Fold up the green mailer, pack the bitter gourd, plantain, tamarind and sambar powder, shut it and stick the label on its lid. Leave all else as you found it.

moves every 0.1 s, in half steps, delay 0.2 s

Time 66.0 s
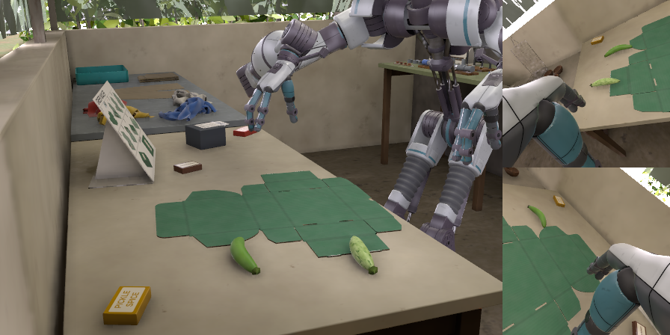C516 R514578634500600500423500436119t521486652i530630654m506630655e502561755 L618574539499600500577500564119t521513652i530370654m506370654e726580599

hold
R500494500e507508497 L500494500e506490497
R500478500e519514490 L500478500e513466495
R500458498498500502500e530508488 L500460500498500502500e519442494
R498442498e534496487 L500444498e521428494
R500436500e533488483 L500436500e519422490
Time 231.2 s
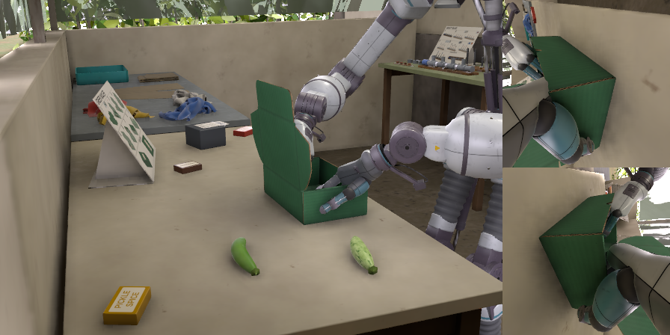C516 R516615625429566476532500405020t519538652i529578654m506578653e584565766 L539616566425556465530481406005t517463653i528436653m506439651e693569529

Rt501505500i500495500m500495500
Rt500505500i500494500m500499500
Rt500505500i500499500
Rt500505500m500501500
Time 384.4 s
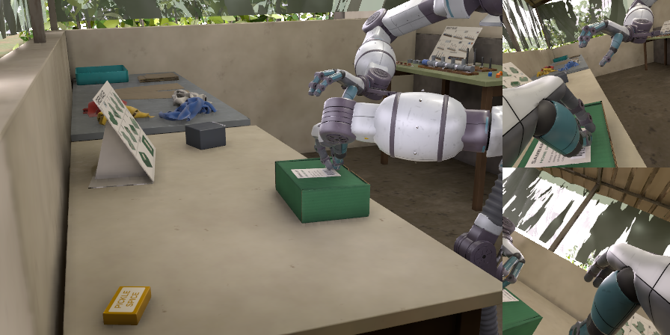C516 R553571665434558452453418466080t521507653i530608655m506608654e626523805 L551597599521588542538533413000t519449651i531435655m505437654e652559517

Li500501500
hold
Lt501500500
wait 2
Lt500499500
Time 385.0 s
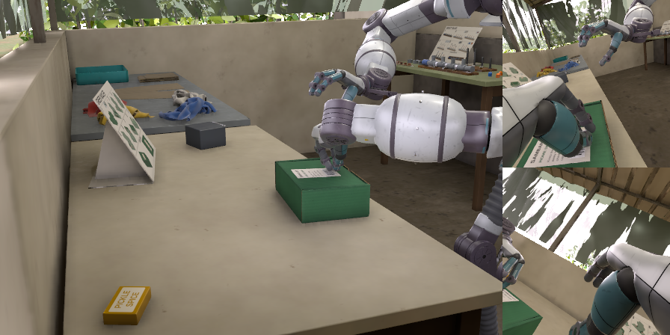C516 R553571665434557452453418466080t521507653i530608655m506608654e626523805 L551597599520588542538533413000t520450651i531436655m505437654e653559517

Li499501499
R500498500 Li499502499
Lt501499500
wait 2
L502486500
L500466498
L493462497
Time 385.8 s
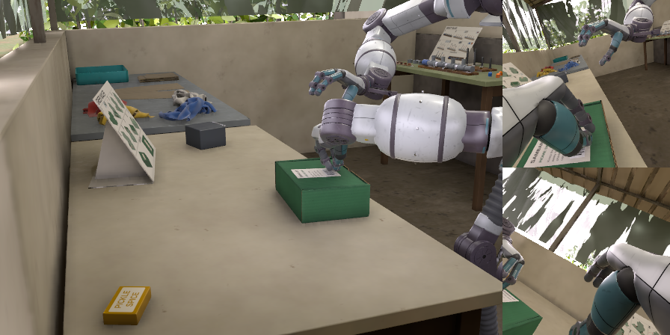C516 R553571665434557452453418466080t521507653i530608655m506608654e626523805 L551597599521588542538533413000t520449652i530436654m505437654e653559517

R500500500 L485476499
L464494495
L447502490e457488520
L455514490
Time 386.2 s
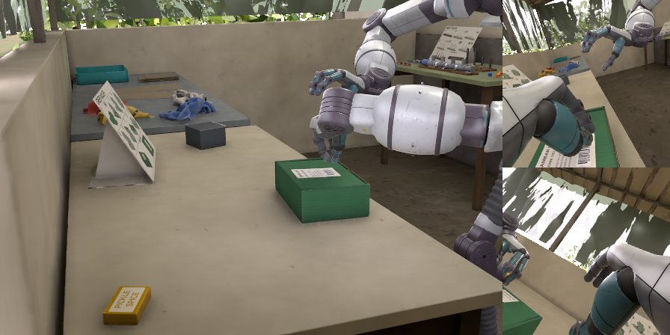C516 R553571665434557452453418466080t521507653i530608655m506608654e626523805 L550591599521588542538533413000t520449652i530436654m505437654e651557517

L477520496
L494524499
L500520500
L502520500
